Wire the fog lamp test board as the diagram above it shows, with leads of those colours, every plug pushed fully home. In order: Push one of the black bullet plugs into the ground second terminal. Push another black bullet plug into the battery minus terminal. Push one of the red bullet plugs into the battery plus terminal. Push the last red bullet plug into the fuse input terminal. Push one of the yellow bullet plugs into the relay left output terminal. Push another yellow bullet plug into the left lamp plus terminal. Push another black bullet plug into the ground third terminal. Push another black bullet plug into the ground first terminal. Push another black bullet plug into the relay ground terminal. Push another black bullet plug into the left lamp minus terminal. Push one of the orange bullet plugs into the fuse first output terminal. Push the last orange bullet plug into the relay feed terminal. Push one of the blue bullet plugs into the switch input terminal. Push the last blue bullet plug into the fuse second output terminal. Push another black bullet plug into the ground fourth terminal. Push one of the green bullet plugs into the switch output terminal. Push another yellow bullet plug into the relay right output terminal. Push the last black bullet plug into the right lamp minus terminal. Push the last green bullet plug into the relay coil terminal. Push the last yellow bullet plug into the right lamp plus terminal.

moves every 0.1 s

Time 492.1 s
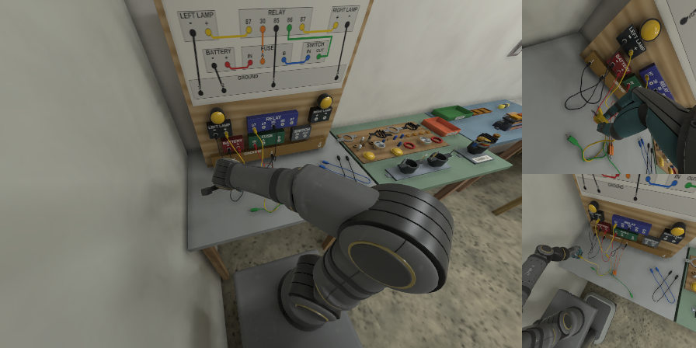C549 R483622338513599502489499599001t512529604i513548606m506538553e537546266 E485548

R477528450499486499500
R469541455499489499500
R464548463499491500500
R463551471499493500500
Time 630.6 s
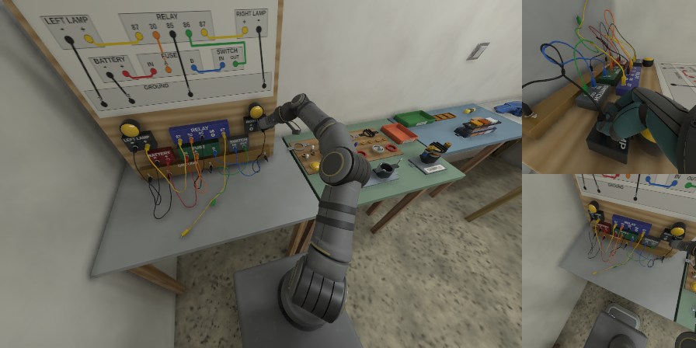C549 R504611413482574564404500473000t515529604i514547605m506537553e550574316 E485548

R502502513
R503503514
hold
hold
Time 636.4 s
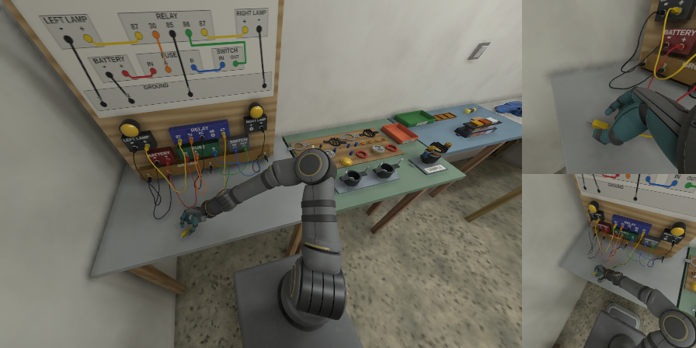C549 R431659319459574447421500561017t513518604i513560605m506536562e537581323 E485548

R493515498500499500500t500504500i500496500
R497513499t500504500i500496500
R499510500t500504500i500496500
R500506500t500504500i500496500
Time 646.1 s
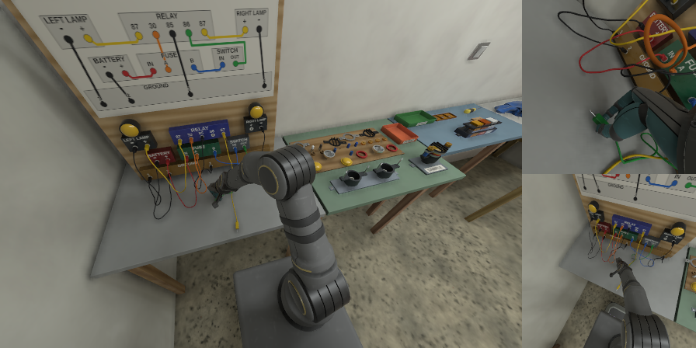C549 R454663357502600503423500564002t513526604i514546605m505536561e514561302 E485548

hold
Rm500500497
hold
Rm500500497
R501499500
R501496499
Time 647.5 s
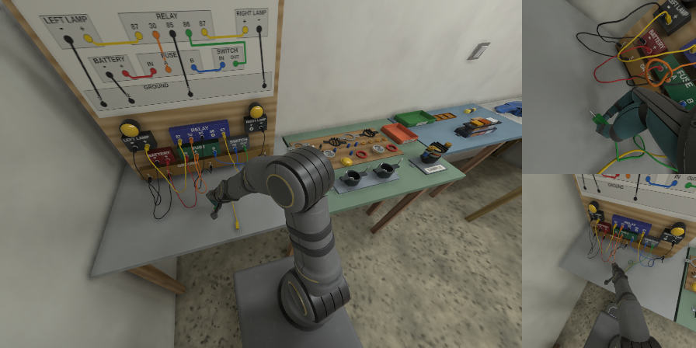C549 R457658343502600503423500564003t513527604i514546605m505538553e517553292 E485548

R505508472
R503511480
R502513486
R501512492
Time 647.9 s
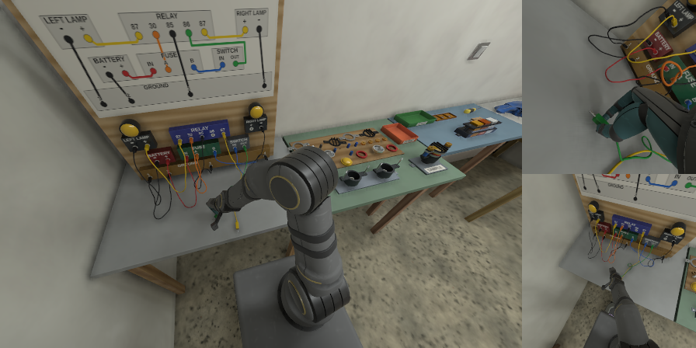C549 R458661336502600503423500564003t513527604i514546605m505538553e518553291 E485548

R501510495
R500506498
hold
hold
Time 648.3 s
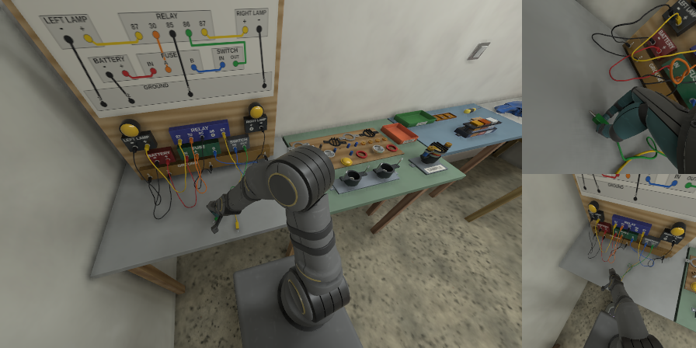C549 R458663335502600503423500564003t513527604i514546605m505538553e518554292 E485548

hold
R501500501
hold
Rt501507498i501493498
Rt500501500i500499500
Rt500499500i500501500
Rt500498500i500501500
Rt500498500i500502500
Rt500498500i499503500
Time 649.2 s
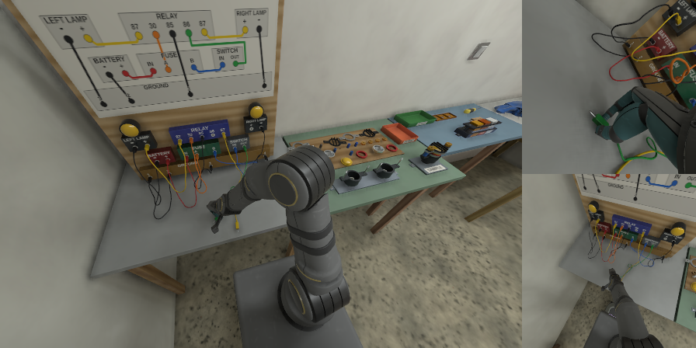C549 R458663335502600503423500564006t512524604i514548605m505538553e518554293 E485548

Rt500494500i499511500m500499502
Rt500495500i499513499m500500504
Rt500498500i499512499m500500503
Ri500506500m500500506
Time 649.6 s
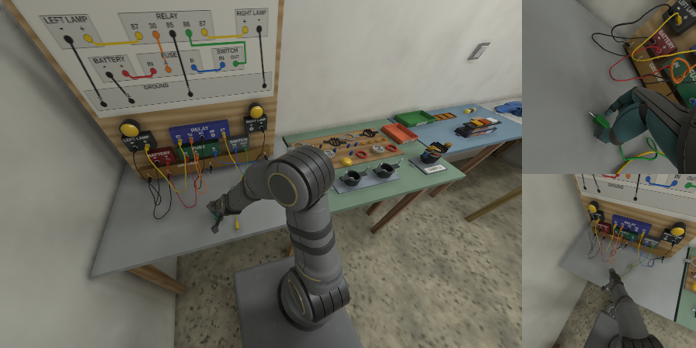C549 R458663335502600503423500564017t512519604i512560604m505537557e518554293 E485548

R501500500498500502500t500501500i500499501m500499506
R502500501494500505500
R502501501489500509500i500497500m500500502
R503502502484500513500i500497500
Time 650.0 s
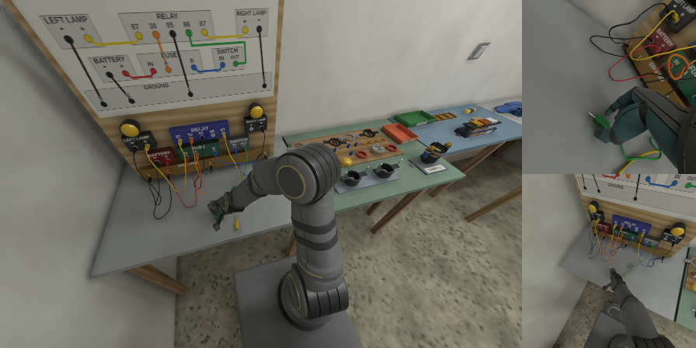C549 R458663335497600496423500564015t512520604i512560605m505536562e521555296 E485548

R503502503481500515500i500496499
R503501503480500516500i501496500
R503501504480500516500t501502500i501495499
R502502504480500517500t501507499i501492499m500500499
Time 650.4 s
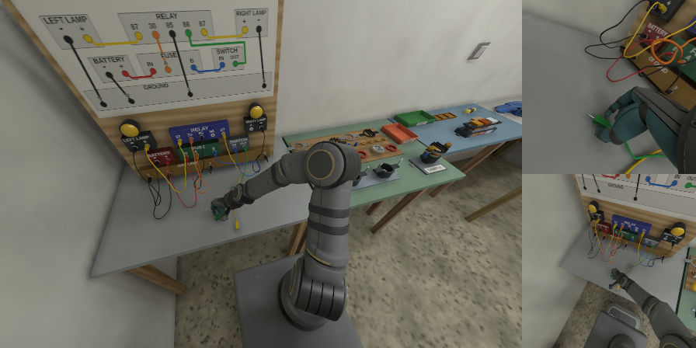C549 R458663335480595476423501564013t512521604i513556605m505536562e537563308 E485548

R502502504480500517500t502511497i501489497m500500497
R502502503481500517500t501499501i500503501m500500501
R502502503481500517500t500495501
R502501503483500516500t499492502m500500502
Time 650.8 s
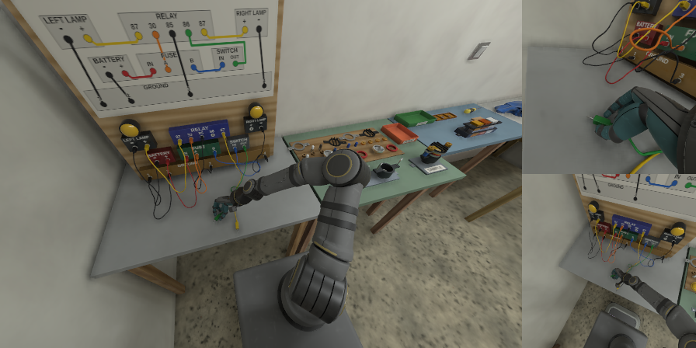C549 R458664335464583457423500564010t514523604i513555605m505536562e552576317 E485548

R502502502486500513500t499494501i499504500
R501501502491500508500t499495501i499503500
Ri500501500
hold
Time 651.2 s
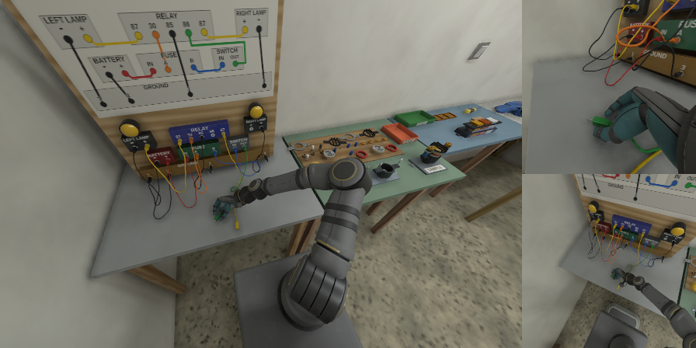C549 R458664336457575449423499564015t513520605i513559605m505536563e559586319 E485548

Rt498497500i500499500
Rt498498500
Rt499503500i500498500
R500501500499498500500t499506500i500495500
R500501499499495500500t499507500i500495500
R500501500499492500500t499507499i500494500
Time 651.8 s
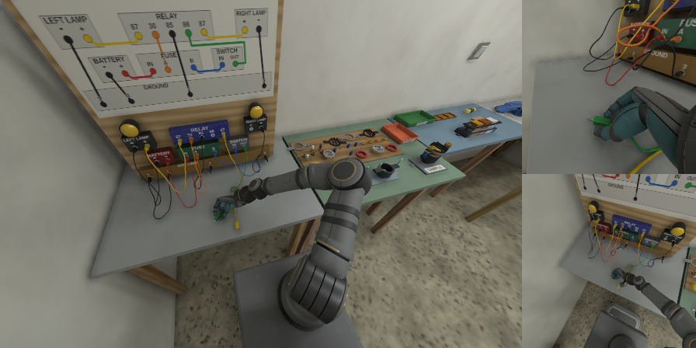C549 R458664336458574448422500562010t514523605i513554606m505536562e559586319 E485548

R500501500500491500500t499507499i500494500e497507504
R500501500500493500500t499506500i501494500
Ri500493500
R500501499500498500500t499501499i500495499
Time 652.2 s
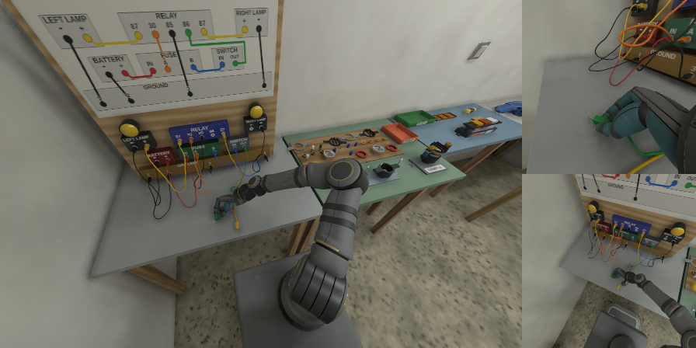C549 R458663336462574444417500556002t513529605i513550607m505536562e558588320 E485548

Rt500505498i501493497m500500499
Rt500510496i502489495m500500497
Rt501513496i503487495
Ri502488496m500500497
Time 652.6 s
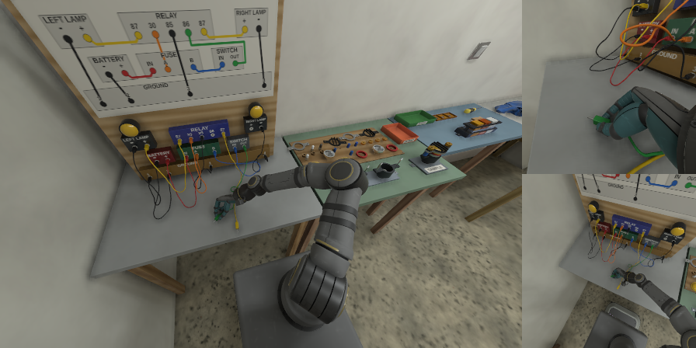C549 R458663335463574444417500556001t514529604i514548605m505536560e558588320 E485548

Rm500500497
hold
R500497499500502500500m500500497
R500492497501506499500
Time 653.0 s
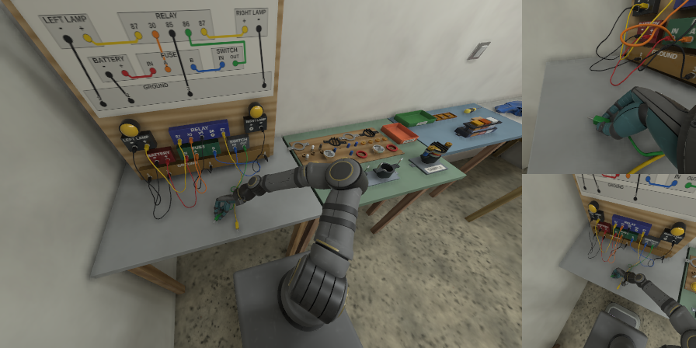C549 R458663335463574444417500556001t514529604i513548606m505537557e558588320 E485548

R499484495502513499500
R497476493502518499500t500509497i501491497m500500498
R495473492502522499500t500505498i501494498
R492474492501524499500m500501499
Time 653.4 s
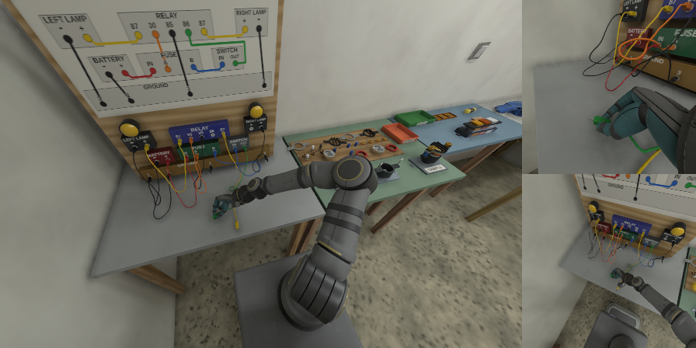C549 R457657334455575452427500569001t513529604i513549606m505537555e560580316 E485548

R488477492501525499500t501506498
R486479492500526499500i501495498m500500501
R484479492500526500500
R484480492500526500500
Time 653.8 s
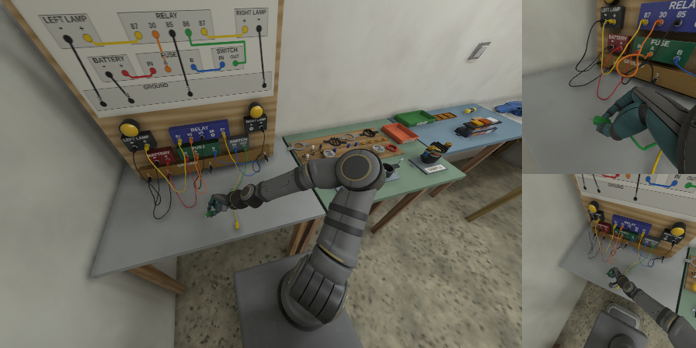C549 R453650332444576467449500586002t513528604i513549605m506537555e556570310 E485548

R485479494500526501500
R486478498500526501500e471472482
R489476502500525501500e471472478
R491474506500525500500e471472472
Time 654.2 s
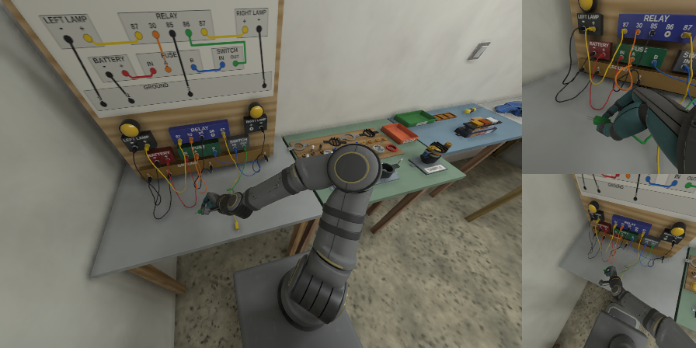C549 R448643331437576484476500597002t513528604i513549605m506537555e547561305 E485548

R494472509500525500500e471472466
R496471513500526500500e472474462
R499469517500526500500e475477461
R502467521500526500500e478482463
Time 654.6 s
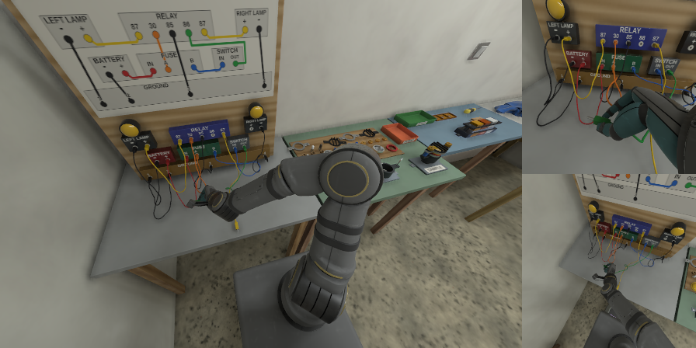C549 R446635336435576502503500600002t513528604i513549605m506537555e538553294 E485548

R504465524500526500500e483486469
R506463526500526500500e487491478
R507463528500526500500
R509462530500526500500
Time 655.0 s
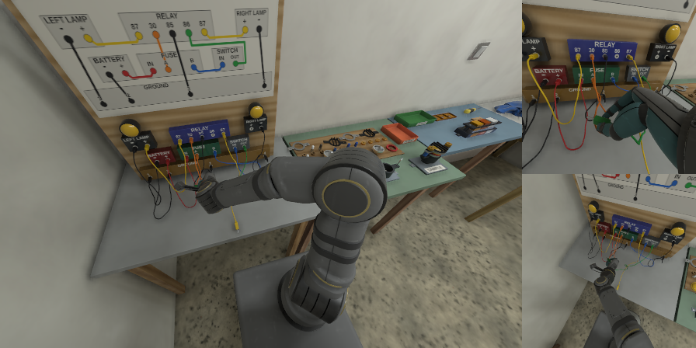C549 R448623344438576521531500595002t513528604i513549605m506537555e533549285 E485548

R509463532499525500500
R510464533499525499500
R509467533499525500500
R509470533500526500500
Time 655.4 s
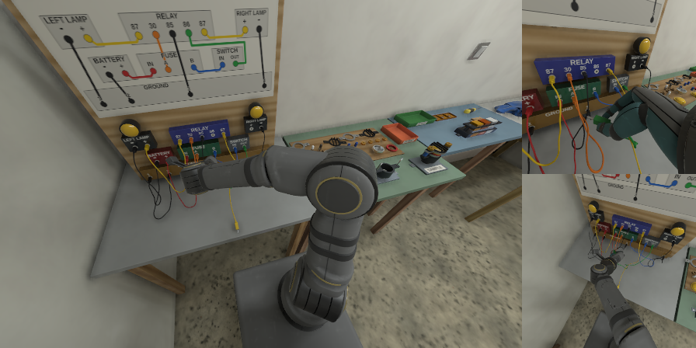C549 R451612355446576536556500583002t513528604i513549605m506537555e531550288 E485548

R509475533500526500500
R509480533501526500500t502507498i501494498
R508487533501526500500t502508498i501493498m500500499
R507494534501526500500t502507498i501494498
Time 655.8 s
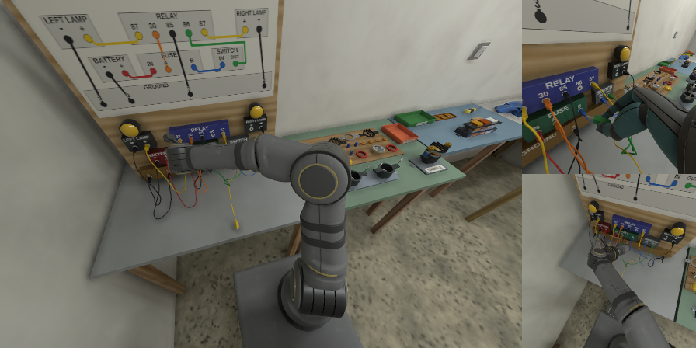C549 R454604366458576550577501564002t514529604i514549605m506537555e526554297 E485548

R506502535501526500500t501506499
R505509537502526500500
R502514540502524500500m500500501
R499516543501520500500
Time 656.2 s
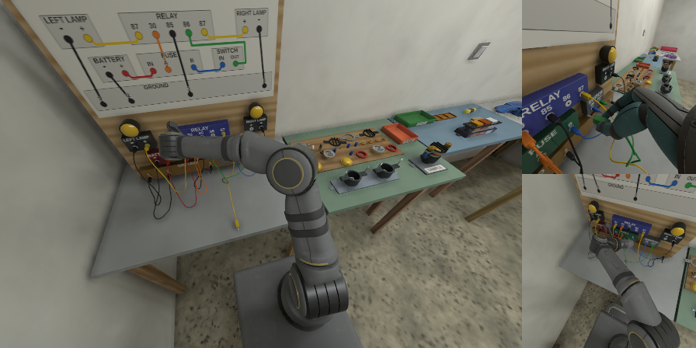C549 R456606377474575560592500540002t514528605i514549605m506537555e516563306 E485548

R496515542500514500500t501507498i501493498
R494513538499509500500t501509497i501492498m500500499
R494509531t501510497i501491497m500501498
R495507523t501511496i501489496
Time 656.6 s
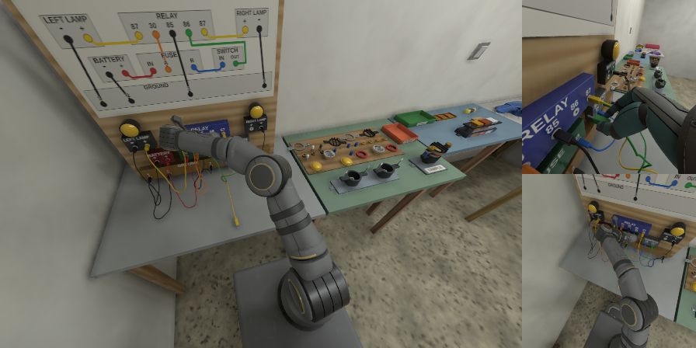C549 R454611390482576562596500527001t514529604i513549606m506537554e506575312 E485548

R497503515t501511496i502488495
R499501508500500500500t501510497i502489497m500500499
Rt500506498i501493498
Rt500505498i500494498m500500501
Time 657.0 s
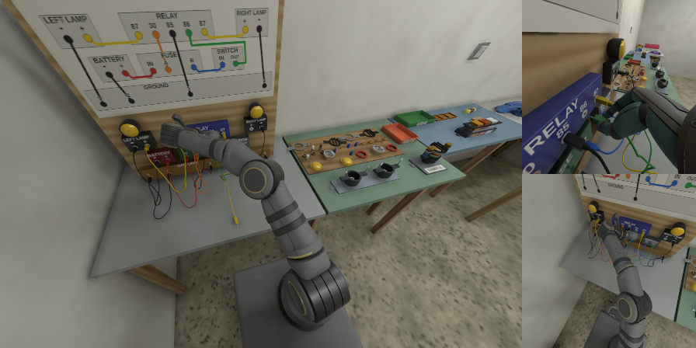C549 R453612393482576562596500527002t514529604i513549606m506538553e503579313 E485548

hold
Rm500499502
hold
hold
